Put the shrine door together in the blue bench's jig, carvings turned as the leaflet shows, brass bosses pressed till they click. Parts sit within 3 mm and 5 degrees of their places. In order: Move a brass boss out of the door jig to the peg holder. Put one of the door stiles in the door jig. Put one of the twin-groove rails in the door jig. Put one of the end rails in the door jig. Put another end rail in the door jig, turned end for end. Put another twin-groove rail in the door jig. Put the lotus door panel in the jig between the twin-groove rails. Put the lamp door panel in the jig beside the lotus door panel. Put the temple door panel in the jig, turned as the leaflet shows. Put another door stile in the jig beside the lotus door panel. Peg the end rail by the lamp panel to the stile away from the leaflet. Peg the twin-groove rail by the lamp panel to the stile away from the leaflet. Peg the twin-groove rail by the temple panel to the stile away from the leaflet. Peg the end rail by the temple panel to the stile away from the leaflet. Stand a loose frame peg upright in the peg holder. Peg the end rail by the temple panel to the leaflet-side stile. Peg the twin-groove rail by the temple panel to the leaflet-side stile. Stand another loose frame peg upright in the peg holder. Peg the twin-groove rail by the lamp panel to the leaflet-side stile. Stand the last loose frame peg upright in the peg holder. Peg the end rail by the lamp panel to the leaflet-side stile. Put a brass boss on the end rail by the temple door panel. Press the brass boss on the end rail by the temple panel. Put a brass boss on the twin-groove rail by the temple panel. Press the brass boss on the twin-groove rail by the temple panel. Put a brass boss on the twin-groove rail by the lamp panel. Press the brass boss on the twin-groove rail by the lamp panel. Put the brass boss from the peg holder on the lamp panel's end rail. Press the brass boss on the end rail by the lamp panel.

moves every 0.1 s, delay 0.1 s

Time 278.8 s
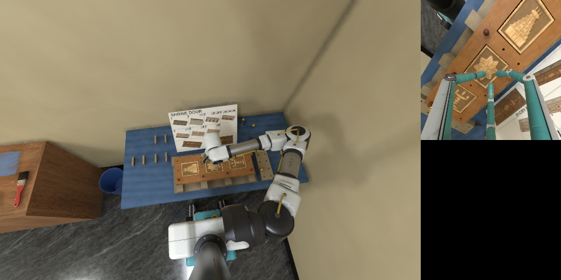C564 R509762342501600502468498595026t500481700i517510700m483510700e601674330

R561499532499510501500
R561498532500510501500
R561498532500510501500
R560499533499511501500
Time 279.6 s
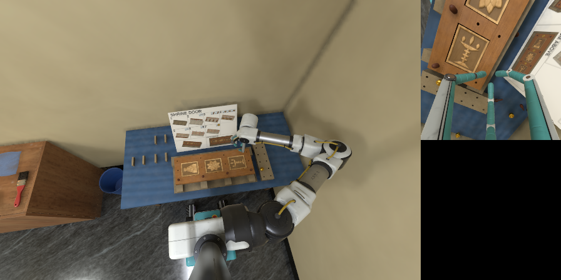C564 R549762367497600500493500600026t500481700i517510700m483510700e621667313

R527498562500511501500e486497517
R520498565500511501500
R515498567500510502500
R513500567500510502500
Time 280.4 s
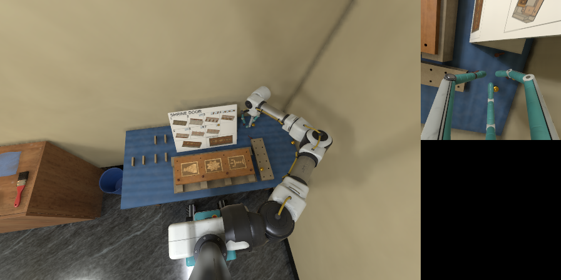C564 R562764408492600498517503598026t500481700i517510700m483510700e604669328

R500545519500509501500e465524516
R498537508501506500500
R498522501501503500500
hold
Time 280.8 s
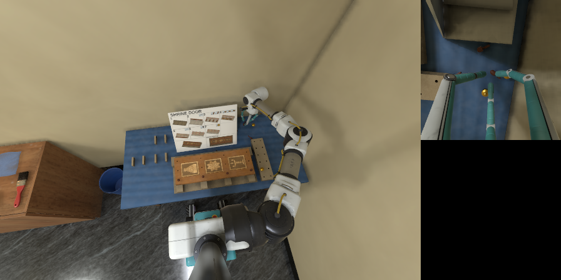C564 R562780418490599498528505596026t500481700i517510700m483510700e591677334

R499501499501501500500
hold
hold
hold
hold
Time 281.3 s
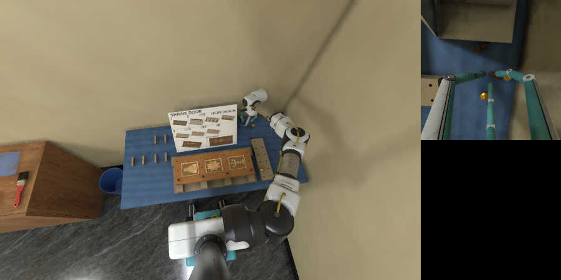C564 R562781418490599499530504595026t500481700i517510700m483510700e591678334

hold
R499498498
hold
R499497498
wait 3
R497505499
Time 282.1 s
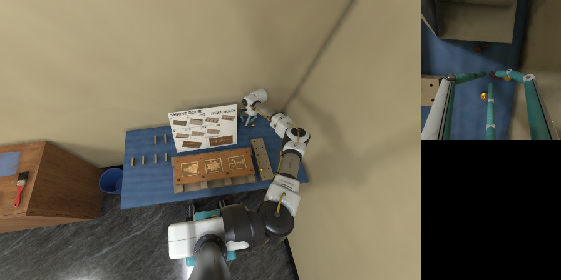C564 R562781418490600499530504595026t500481700i517510700m483510700e592678334

R496512499500499500500
R495517499
R496516498
R498511498
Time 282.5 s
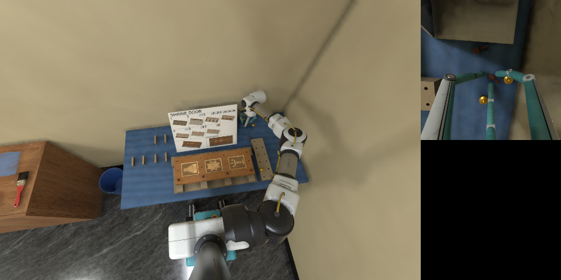C564 R561786418490599498529505596026t500481700i517510700m483510700e589681334

hold
hold
Rt500503500i497499500m501500501
Rt500505500i495498500m503499501
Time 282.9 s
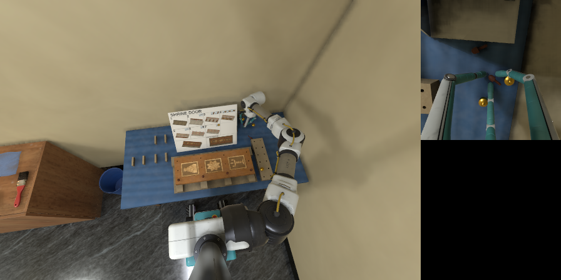C564 R561787419490600499529504596025t500481700i516509700m483509699e588681335

Rt500505500i495497500
Rt500505500i496497500m503499501
Rt500505500i496497500m503499501
Rt500505500i495497500m503499501
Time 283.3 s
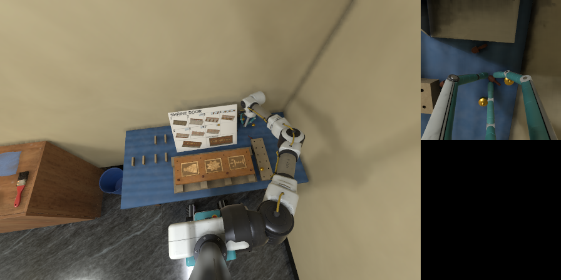C564 R561787419490600499529504596014t500488700i511506700m486508699e588681335

Rt500505500i499500500m500501501
Rt500502499i497499499m502500500
Rt500501499i496499498
hold
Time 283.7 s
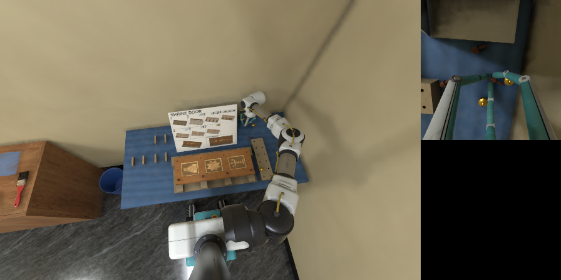C564 R561787419490600499529504596011t500492699i510505700m486508699e588681335

Rm503499500
R498502497i497499499
hold
hold
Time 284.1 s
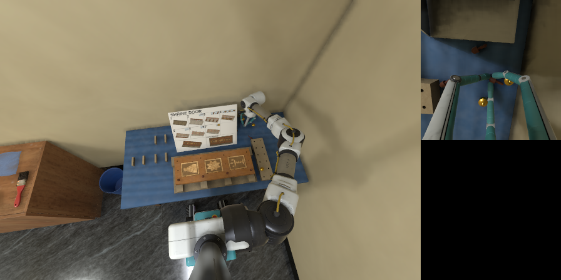C564 R561787419490600499529504596011t500492699i510505699m485508699e588681335

Rt500499500i498500499m502500500
Rt500495500i502502499m500501500
Rt500490501i506504500m498502501
Rt500490500i507505500m497502501
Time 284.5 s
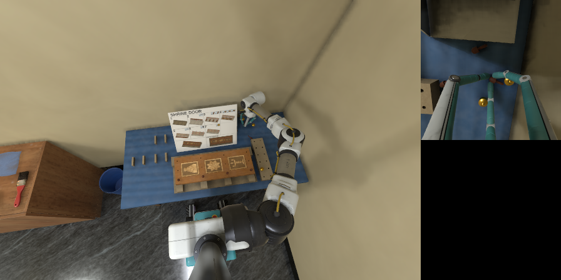C564 R561787419490600499529504596017t500486699i512506699m485508698e588681335

hold
Rt500498500m497503502
R499498498m497503502
R500492498m496503502
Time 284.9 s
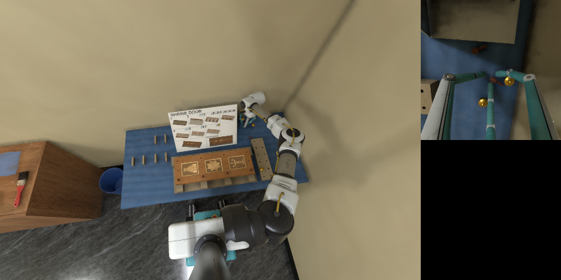C564 R561787419490600499529504596026t500480699i517510699m484509698e588681335

R501486498m496503502
R502481499
R501482498m501499500
R500488498
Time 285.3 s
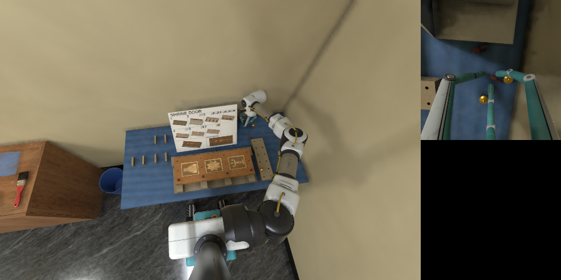C564 R561782418490599499529504596028t500480699i517510699m481511700e591679334

Rm502499499
hold
hold
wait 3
R501498501500498500500
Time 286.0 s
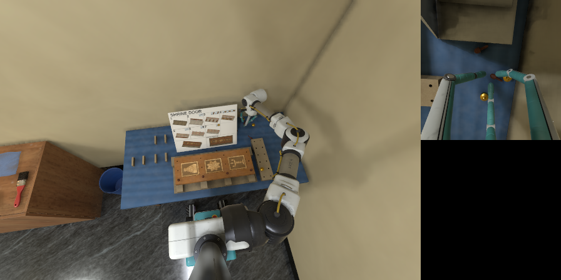C564 R561781418490599498529504596027t500480699i517510699m483510699e591678334

R502498503501497500500
R502498502501497500500
hold
R500498499
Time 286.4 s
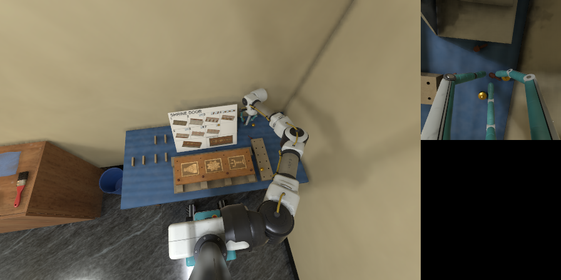C564 R562781419490599499526504597027t500480699i517510699m483510699e590679334

hold
hold
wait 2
R498505498
R497511498500501500500
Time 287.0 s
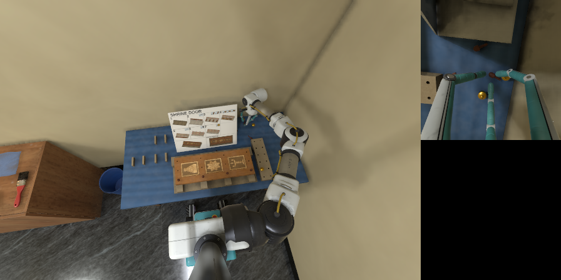C564 R562781419490599499526504597027t500480699i517510699m483510699e590679334

R497516498
R497515498e488507504
R498510499
hold
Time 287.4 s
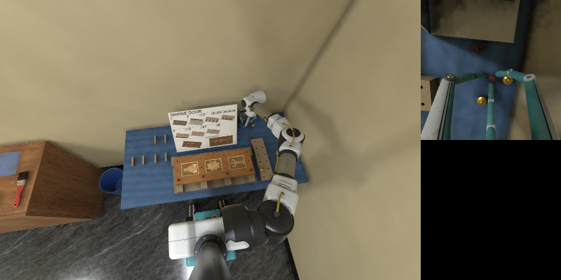C564 R562786419490599499526504596027t500480699i517510699m483509699e587681335

hold
Rt500503500i498499500m501500501
Rt500505500i497498500m503499501
Rt500505500i497498500
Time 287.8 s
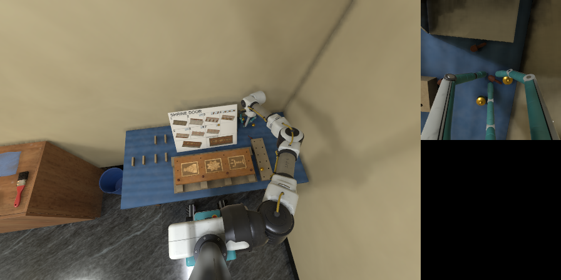C564 R562787420490600499527504596023t500483699i516509699m484508699e587681336

Rt500505500i497498500m503499501
Rt500505500i497498501m503499501
Rt500505500i497498501m503499501
Rt500505500i496498500m504499500
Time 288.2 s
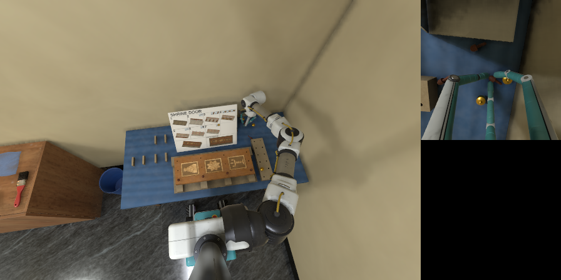C564 R562787420490600499527503596014t500490700i512507700m486507699e587681336

Rt500505500i494497499m504498500
Rt500501500i499500499m500501500
Rt500501499i496498498m503499499
R498501497
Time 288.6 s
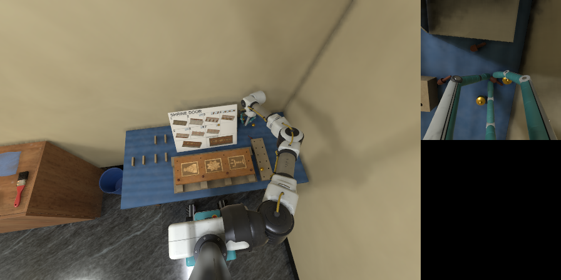C564 R562787420490600499527504596011t500492700i511506700m487507699e587681336

Rm503499500
hold
hold
R498492497
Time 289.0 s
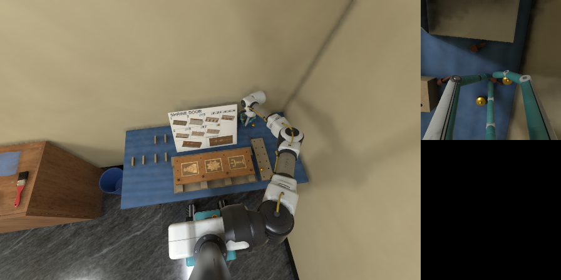C564 R562787420490600499526503596010t500492699i511505699m487507699e587681336

R498484497
R499477498i497500500
R500476498
R499482498
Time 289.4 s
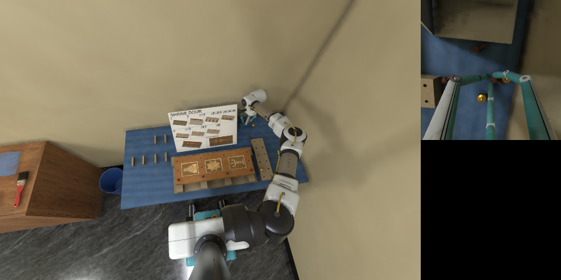C564 R561781419490599499526504596010t500492699i511506700m487507700e590678335

R499490499i496499499
Rm503498499
hold
hold
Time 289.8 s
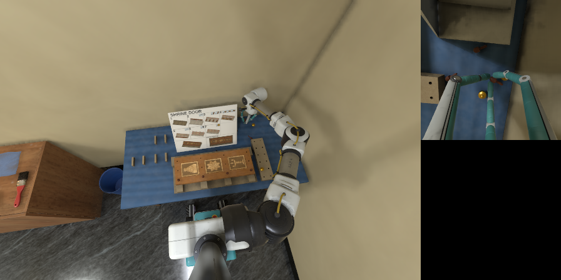C564 R561779419490599499527504596010t500492699i511506700m486507700e591677335

R499496498m504499499
R499490498e496508497
R499481499e494510494
R499472498e493508492
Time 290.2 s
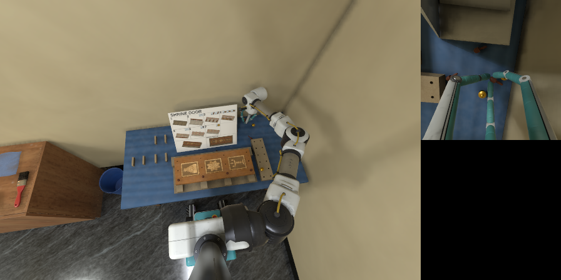C564 R561779420490599499526504596010t500492699i511506700m486507700e591681334

R500467498e492502493
R500467498e491497494
R500469498e489494496
R499471498e487494497
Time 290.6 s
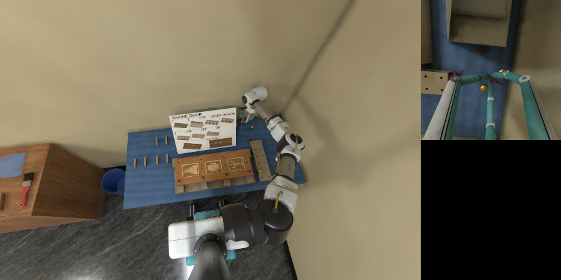C564 R561777420490599499526504596010t500492699i511506700m486507700e589690331

R499476498e484495497
R499484498e482500498
R499492498e485503499
Re490504501
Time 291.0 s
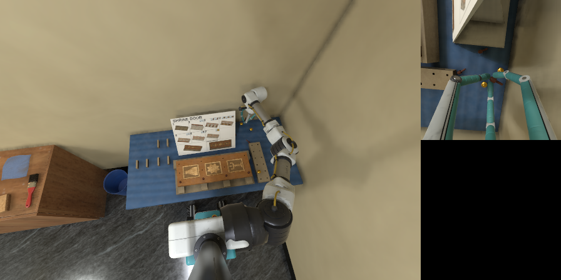C564 R561779420489599499526504596010t500492699i511506700m486507700e584697330

R500498498500500499500
hold
hold
hold
B500499494
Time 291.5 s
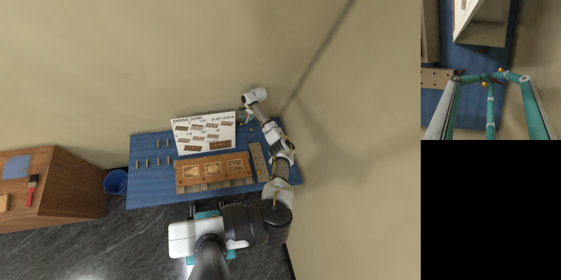C564 R561779420490600499526504596010t500492699i511506700m486507700e584698330

B501495480
B502489462
B503485448
B503483442
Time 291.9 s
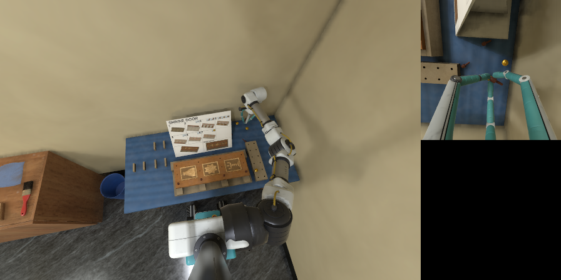C564 R564779420491600499526504596010t500492699i511506700m487507700e590698329

B502484443
B502487452
B501493468
hold
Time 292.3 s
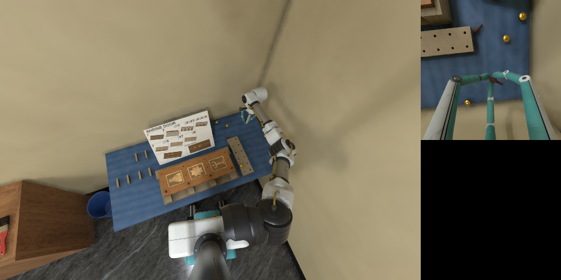C564 R561779420490599499527504596010t500492699i511506700m486507700e583698329

hold
hold
hold
hold
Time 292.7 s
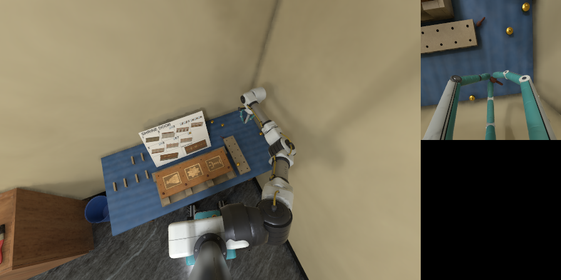C564 R560779420490600499526504596010t500492699i511506700m487507700e583698330

hold
R499499497501490500500 B500500500
R496498494501479501500
R493498492501468501500
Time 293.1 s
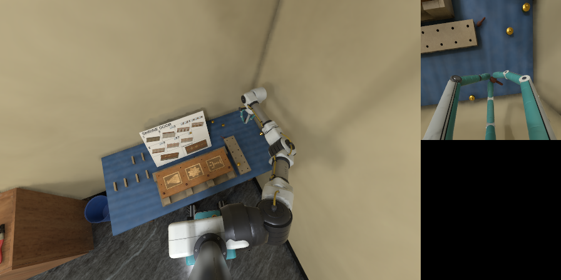C564 R561779420490600499521503598010t500492699i511506700m487507700e584698330

R491497491502463501500
R491498491502460501500
R492498490502458501500
R491498490502458501500
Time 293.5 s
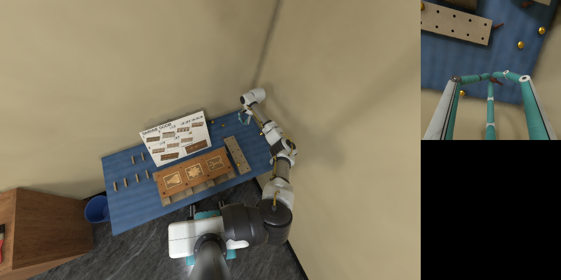C564 R559779417490599496478501597010t500492699i511506700m487507700e585697330

R491498490502458501500
R491498490502458501500
R491498490502457501500e501494503
R491498491502457501500e501493503
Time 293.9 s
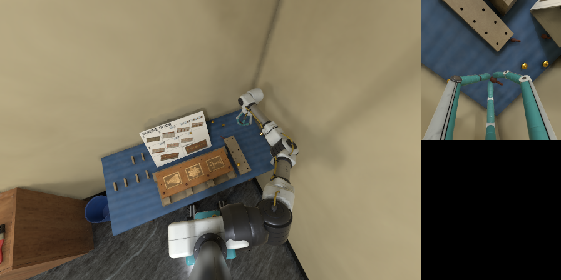C564 R556779414491599494433499575010t500492699i511506700m487507700e586696330

R491498491502458501500
R492497491502458501500
R491497490501458501500
R491498490501458501500
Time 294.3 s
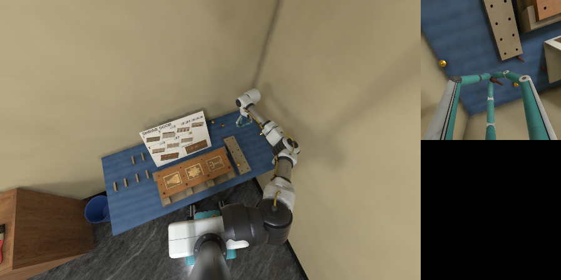C564 R553779412494600493406496533010t500492699i511506700m487507700e587695330

R491498490502458501500
R491498490502457501500
R491498490502457501500
R491498490502458501500
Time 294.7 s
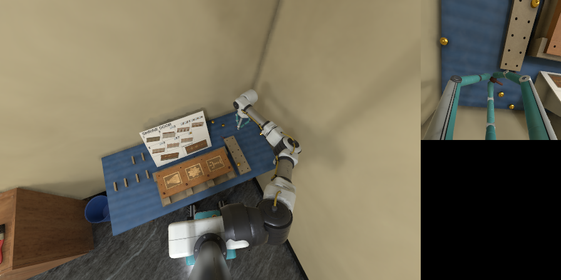C564 R551779409496600492402495483010t500492699i511506700m487507700e589695329

R492498491502458502500
R492498491502458502500
R492498491502458501500
R492499491502458501500e506494500
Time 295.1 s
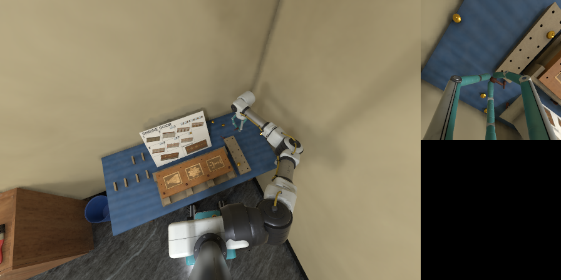C564 R549779406498600493422494438010t500492699i511506700m487507700e591694329

R493499491502458501500
R493499492502458501500
R494498492502457501500
R493499492502457501500
